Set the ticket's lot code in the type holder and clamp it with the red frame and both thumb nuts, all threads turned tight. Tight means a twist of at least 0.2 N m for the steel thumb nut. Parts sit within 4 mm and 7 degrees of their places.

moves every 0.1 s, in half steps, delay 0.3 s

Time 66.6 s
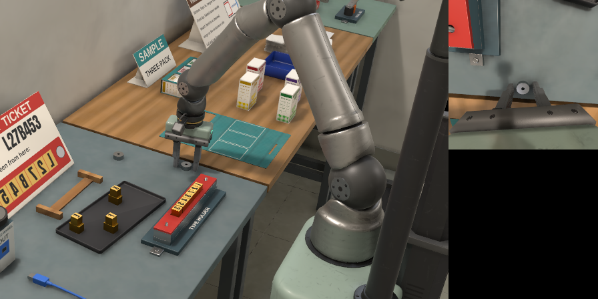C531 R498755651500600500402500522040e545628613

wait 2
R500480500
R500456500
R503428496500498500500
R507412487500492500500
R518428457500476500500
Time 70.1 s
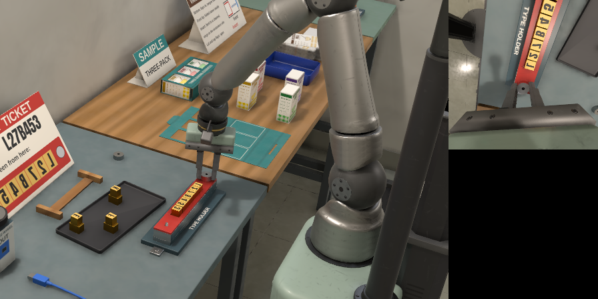C531 R510742621500600500401500513024e560613592

R500502500500604500500
R500502500500604500500
R500502500500604500500
R500502500500602500500
R500502500500602500500
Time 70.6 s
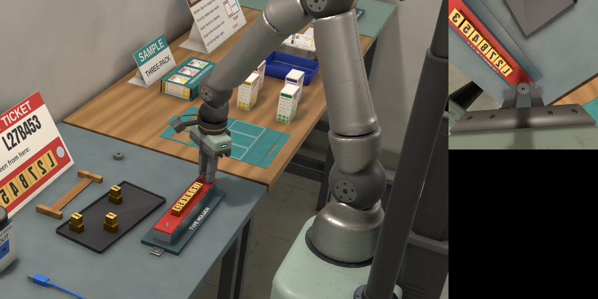C531 R510742621500600500455500589024e557613588

R500502500500602500500
R500502500500602500500
R500502500500604500500
R500502500500602500500e483502481
R500502500500602500500
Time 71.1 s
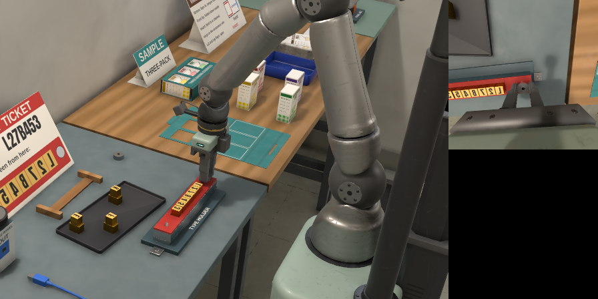C531 R510742621500600500549500587023e555613584

R500502500500602500500
R500502500500602500500
R500502500500602500500
R500502500500604500500
R500502500500604500500
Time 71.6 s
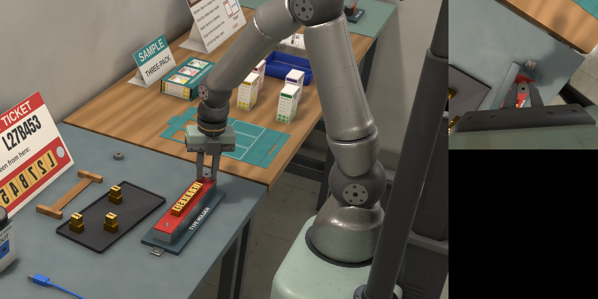C531 R510742621500600500600500509023e551614580

R500502500500602500500
R500502500500602500500
R500502500500602500500
R500502500500602500500
R500502500500602500500
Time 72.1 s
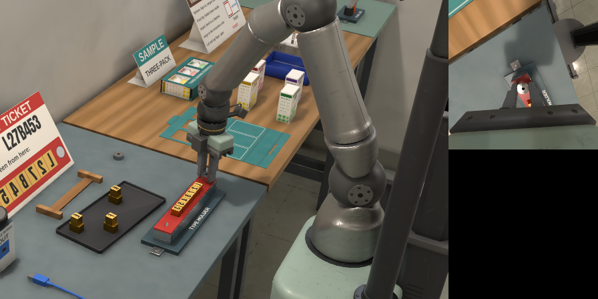C531 R510742621500600500570500429023e547615575

R500502500500596500500
R500502500500560500500
hold
hold
hold
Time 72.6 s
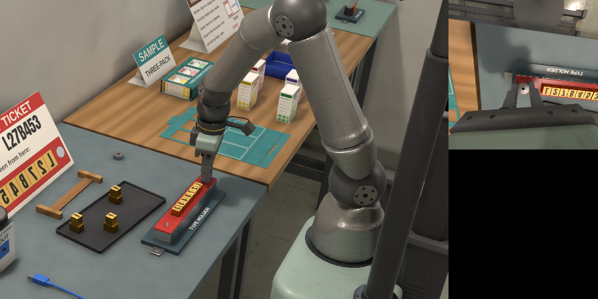C531 R510742621500600500473500404023e542617568

R500502500500500500510
hold
hold
hold
R500500500500474500500
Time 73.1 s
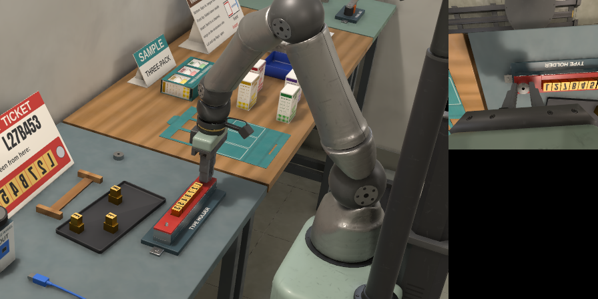C531 R510742621500600500464500407033e541618568

R500500500500430500500
R500498500500400500500
R500498500500392500500
R500500500500390500500
R500500500500390500500
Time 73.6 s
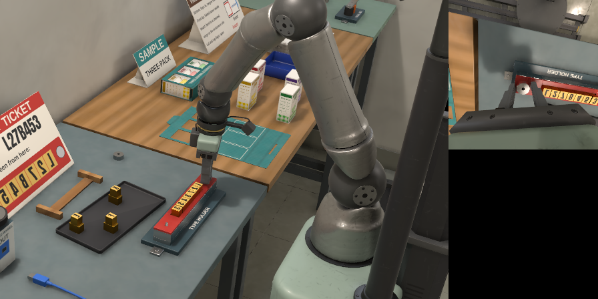C531 R510742621500600500488500401033e543617570

R500500500500390500500
R500500500500390500500
R500500500500392500500
R500500500500392500500
R500500500498390500500
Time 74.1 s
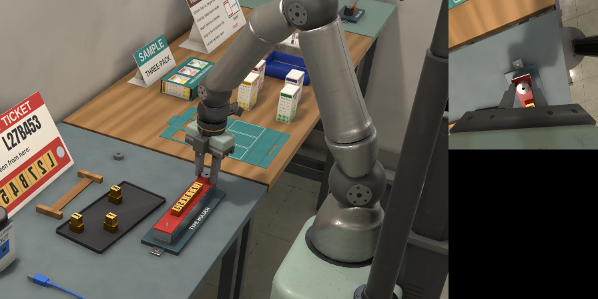C531 R510742621500600500586500449033e548615576

R500500500498390500500
R500500500500390500500
R500500500500390500500
R500500500500392500500
R500500500500392500500
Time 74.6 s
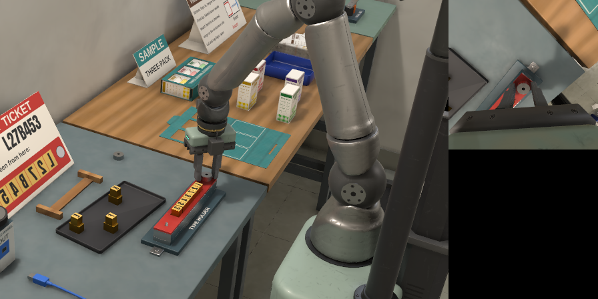C531 R510742621500600500592500539033e552614582

R500500500500390500500
R500500500500390500500
R500500500500390500500
R500500500500390500500
R500500500500392500500
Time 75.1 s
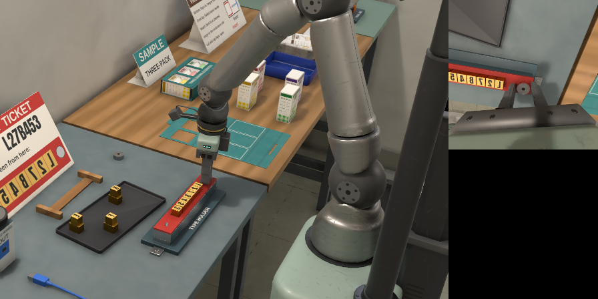C531 R510742621500600500502500600033e555613586

R500500500500392500500
R500500500500390500500
R500500500500390500500
R500500500500390500500e507500507
R500500500500390500500
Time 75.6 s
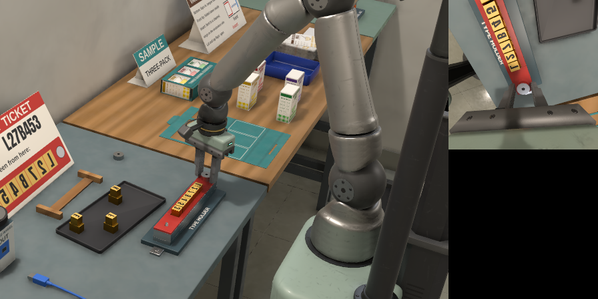C531 R510742621500600500421500561033e558613590

R500500500500414500500
R502500500500460500500
hold
R500500500
R500500500500500500467
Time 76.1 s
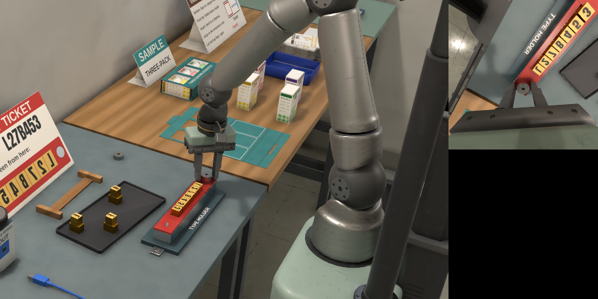C531 R510742621500600500406500465033e561614593

hold
hold
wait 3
R500500500500546500500
R500500500500594500500
R500500500500610500500
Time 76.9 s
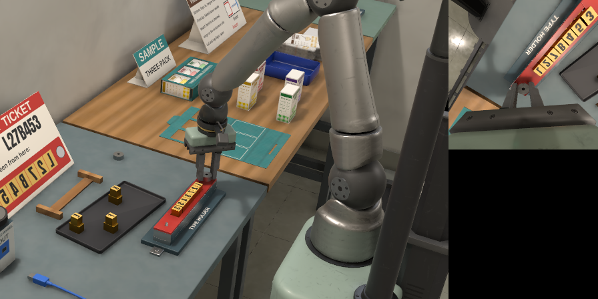C531 R510742621500600500407500464023e561613593

R500500500500610500500
R500500500500610500500
R500500500500610500500
R500500500500608500500
R500500500500610500500
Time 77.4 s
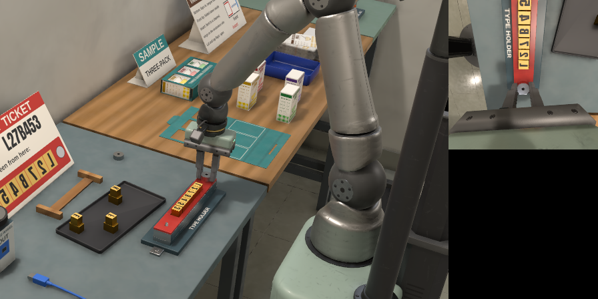C531 R510742621500600500408500539023e559613590

R500500500500610500500
R500500500500610500500
R500500500500610500500
R500500500500610500500
R500500500500610500500
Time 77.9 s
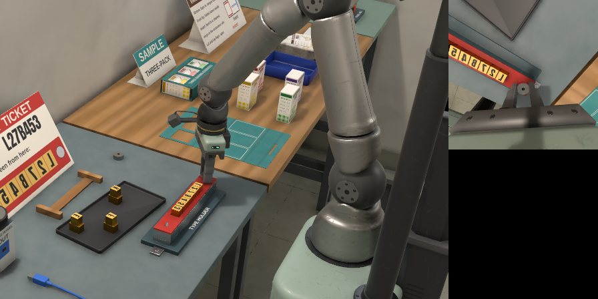C531 R510742621500600500477500597023e556613587

R500500500500608500500
R500500498500608500500
R500500498500610500500
R500500498500610500500
R500500498500610500500
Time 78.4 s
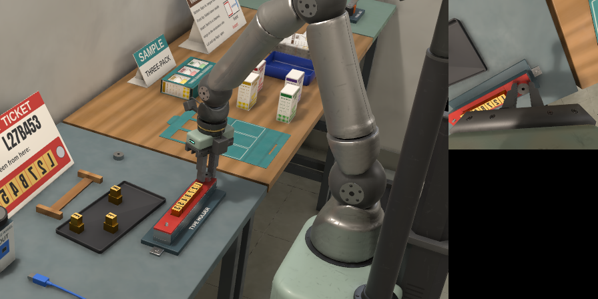C531 R510742621500600500579500561023e553614583

R500500498500610500500
R500500498500610500500e481506474
R500500498500610500500
R500500498500608500500
R500500500500608500500
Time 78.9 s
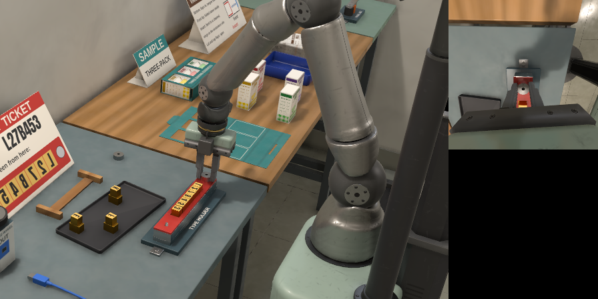C531 R510742621500600500592500461023e550614578

R500500500500610500500
R498500500500610500500
R498500500500602500500
R498500500500562500500
R498500500500522500500
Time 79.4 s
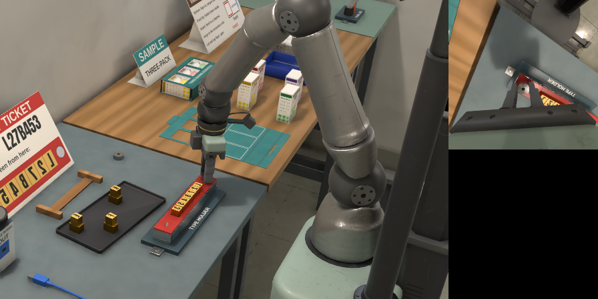C531 R511742621500600500513500401023e544616571

hold
hold
R500500500500498500510
hold
hold
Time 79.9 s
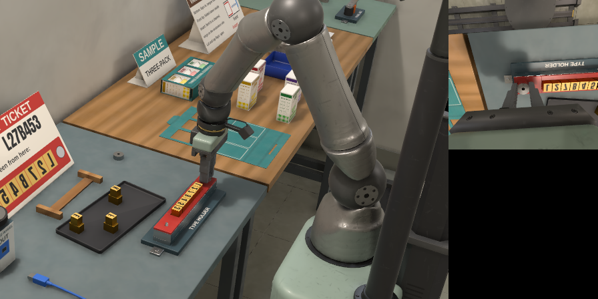C531 R511742621500600500464500407023e541618567

hold
R500500500500492500500
R500500500500454500500
R500500500500412500500
R500500500500394500500
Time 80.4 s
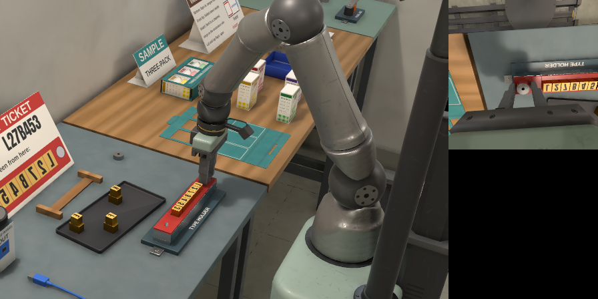C531 R510742621500600500465500406033e541618567

R500500500500390500500
R500500500500390500500
R500500500500390500500
R500500500500390500500
R500500500500390500500
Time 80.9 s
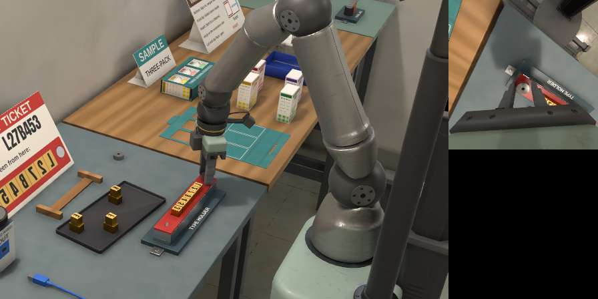C531 R510742621500600500539500408033e546616573

R500500500500392500500
R500500500500392500500
R500500500500390500500
R500500500500390500500
R500500500500390498500
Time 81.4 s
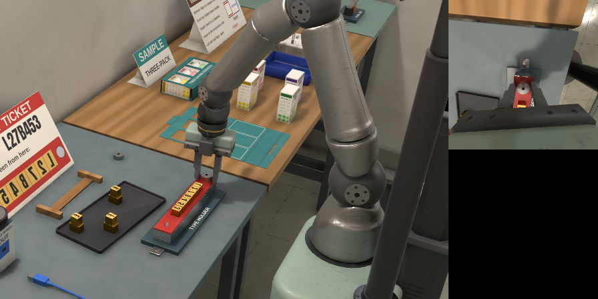C531 R510742621500600500599500488033e550614579

R500500500500390498500
R500500500500390500500
R500500500500390500500
R500500500500390500500
R500500500500392500500
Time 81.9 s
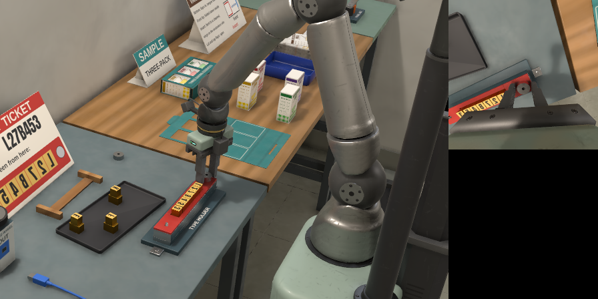C531 R510742621500600500568500573033e554614584

R500500500500392500500
R500500500500390500500
R500500500500390500500
R500500500500390500500
R500500500500390500500
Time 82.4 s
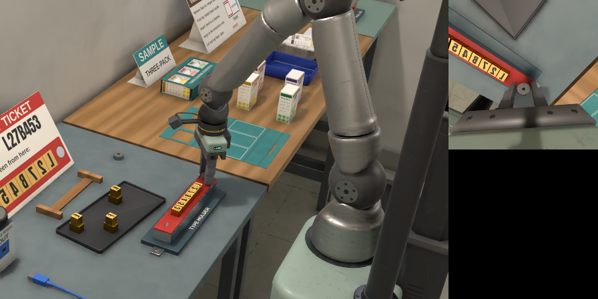C531 R510742621500600500471500596033e557613588

R500500500500390500500
R500500500500390500500
R500500502500398500500
R500500500500438500500
R500500500500478500500
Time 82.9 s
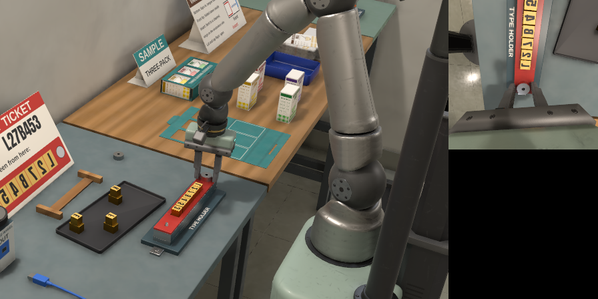C531 R510742621500600500401500513033e560614592

hold
R500500500500502500467
hold
hold
hold
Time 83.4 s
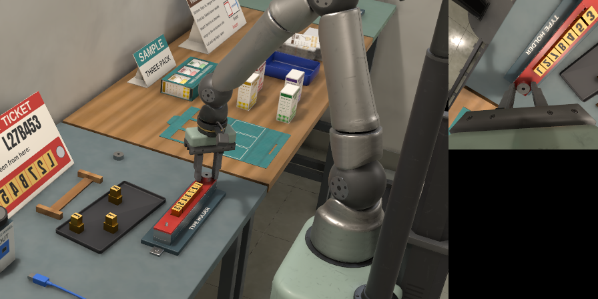C531 R510742621500600500407500464033e561614594

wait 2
R500500500500546500500
R500500500500592500500
R500500500500608500500
R500500500500610500500
R500500500500610500500
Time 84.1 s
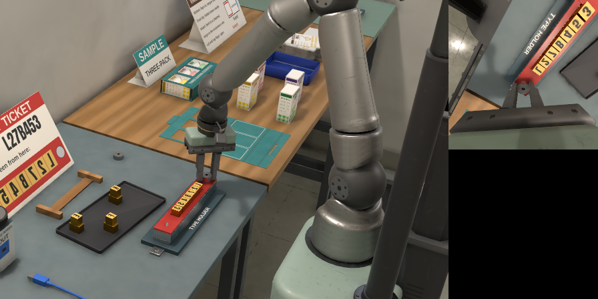C531 R510742621500600500402500478023e561614594

R500500500500610500500
R500500500500610500500
R500500500500610500500
R500500500500608500500e486500479
R500500500500610500500
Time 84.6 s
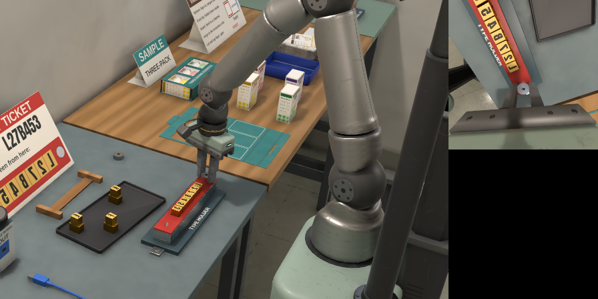C531 R510742621500600500432500573023e558613590

R500500500500610500500
R500500500500610500500
R500500500500610500500
R500500500500610500500
R500500500500610500500
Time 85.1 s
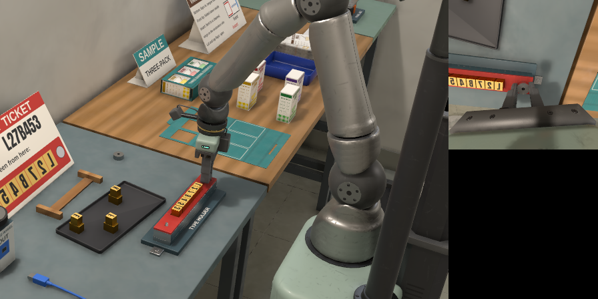C531 R510743621500600500529500596023e554614585

R500500500500608500500
R500500500500610500500
R500500500500610500500
R500500500500610500500
R500500500500610500500
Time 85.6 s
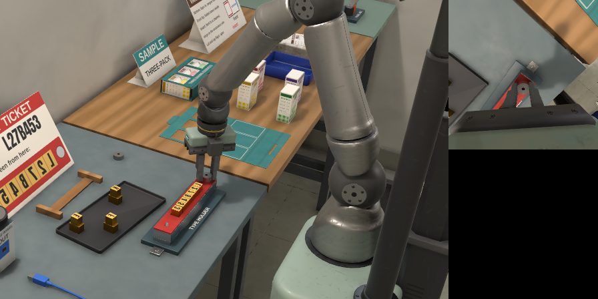C531 R510743621500600500594500533023e551614581

R500500500500610500500
R500500500500610500500
R500500500500610500500
R500500500500610500500
R500500500500610500500e473512468
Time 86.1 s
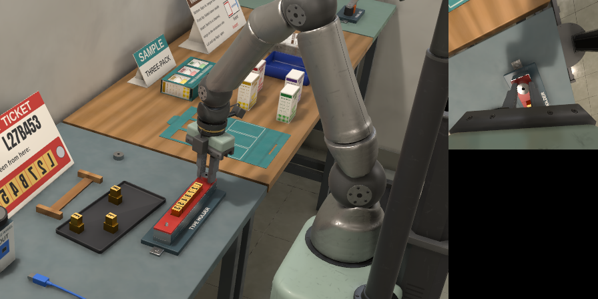C531 R510743621500600500569500427023e547615576

R500500500500602500500
R500500500500562500500
R500500500500522500500
hold
hold
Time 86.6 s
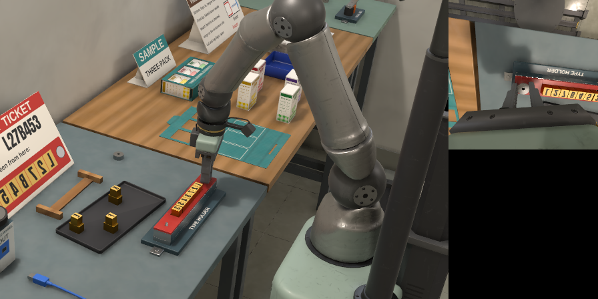C531 R510743621500600500474500404023e541618568

R500500500500498500510
hold
R500500500500500500500
hold
R500500500500492500500
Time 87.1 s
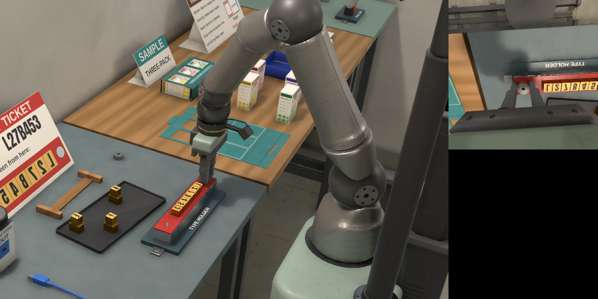C531 R510743621500600500465500406033e541618567

R500500500500454500500
R500500500500412500500
R500500500500394500500
R500500500500390500500
R500500500500390500500
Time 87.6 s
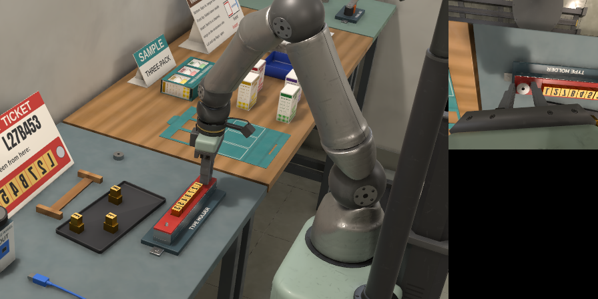C531 R510743621500600500488500401033e542617569

R500500500500392500500
R500500500500390500500
R500498500500390500500
R500500500500390500500
R500500500500392500500
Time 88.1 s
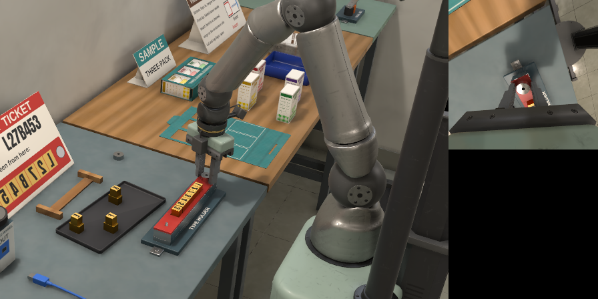C531 R510743621500600500580500440033e547615576

R500500500500392500500
R500500500500390500500
R500500500500390500500
R500500500500390500500
R500500500500390498500
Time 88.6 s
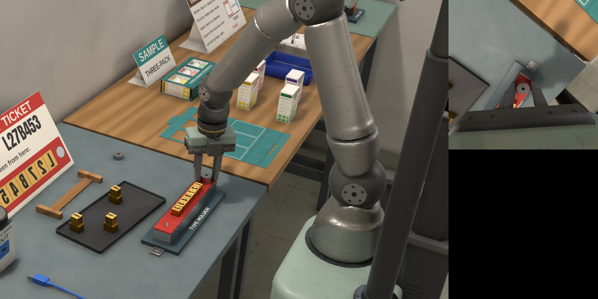C531 R510743621500600500592500539033e552614581

R500500500500392498500
R500500500500392500500
R500500500500390500500
R500500500500390500500
R500500500500390500500
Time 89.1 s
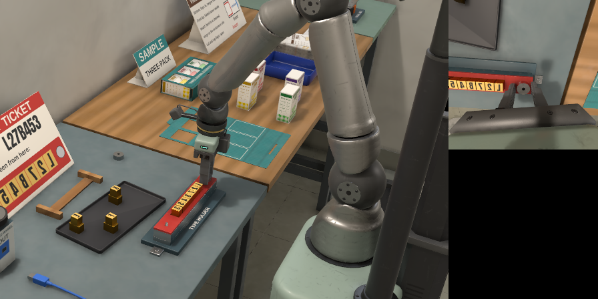C531 R510743621500600500523500597033e555614586

R500500500500390500500
R500500500500390500500
R500500500500390500500
R500500500500392500500
R500500500500390500500
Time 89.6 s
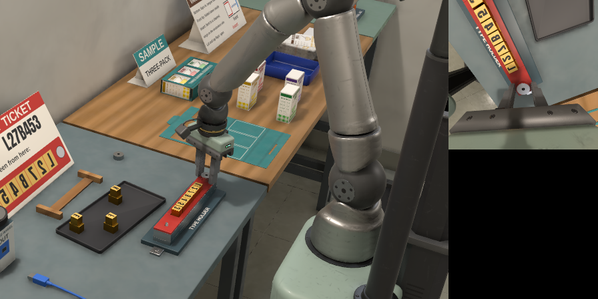C531 R510743621500600500420500560033e558614590

R500500500500398500500
R500500500500438500500
R500500500500478500500
hold
R500500500500500500467
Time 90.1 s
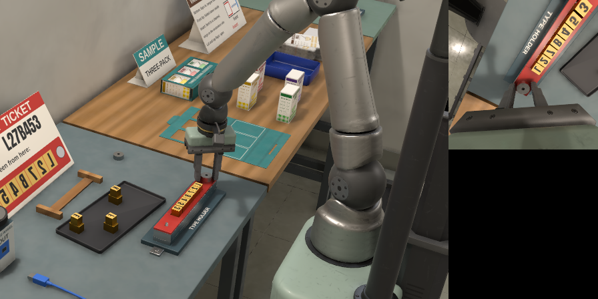C531 R510743621500600500405500468033e561614594

hold
hold
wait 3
R500500500500548500500
R500500500500594500500
R500500500500608500500
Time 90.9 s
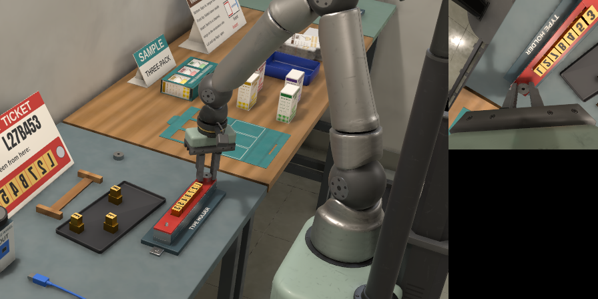C531 R510743621500600500407500464023e561614595

R500500500500610500500
R500500500500610500500
R500500500500610500500
R500500500500610500500
R500500500500610500500
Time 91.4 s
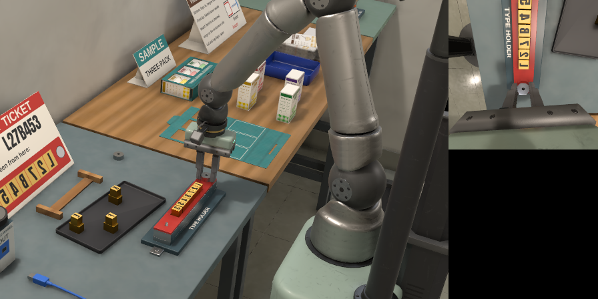C531 R510743621500600500408500539023e559614591

R500500500500610500500e486500479
R500500500500610500500
R500500500500610500500
R500500500500610500500
R500500500500608500500
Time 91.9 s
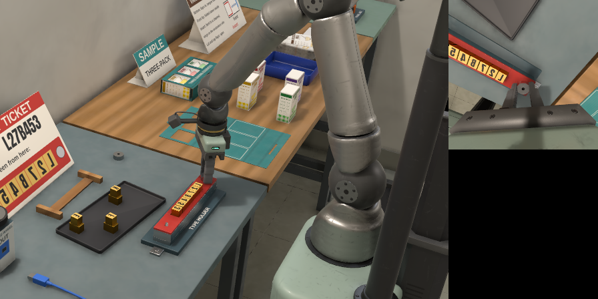C531 R510743621500600500488500599023e556614587

R500500500500608500500
R500500500500610500500
R500500500500610500500
R500500500500610500500
R500500500500610500500
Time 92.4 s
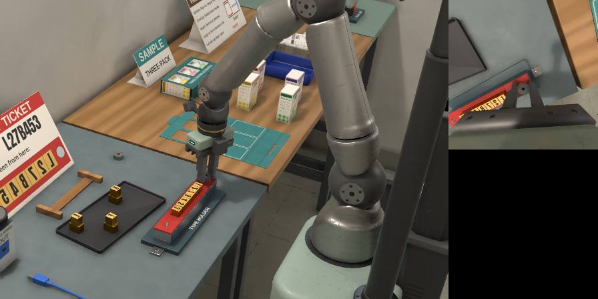C531 R510743621500600500573500569023e553614583

R500500500500610500500
R500500500500610500500
R500500500500610500500
R500500500500608500500
R500500500500608500500
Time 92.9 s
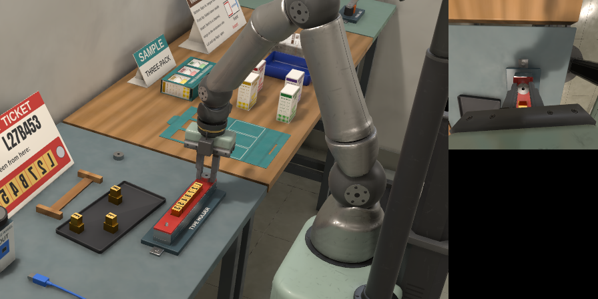C531 R510743621500600500592500461023e549615578

R500500500500610500500e473510468
R500500500500610500500
R500500500500602500500
R500500500500564500500
hold
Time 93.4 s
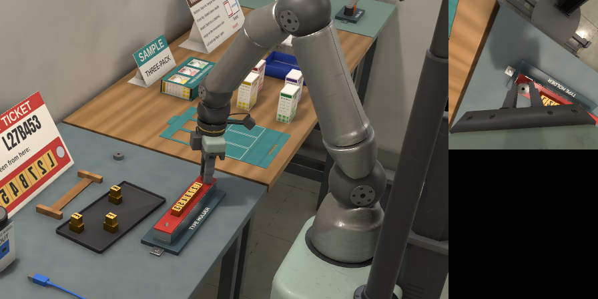C531 R510743621500600500513500401023e544616571

hold
hold
R500500500500500500510
hold
hold
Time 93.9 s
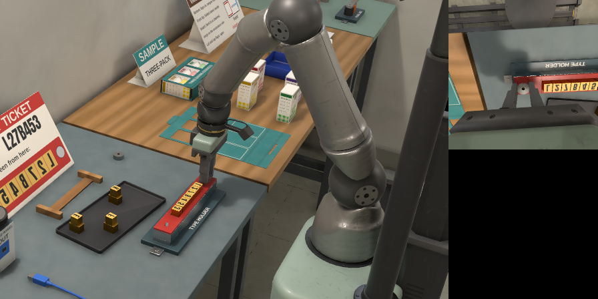C531 R510743621500600500465500406023e541618567

hold
R500500500500474500500
R500500500500430500500
R500500500500402500500
R500500500500392500500
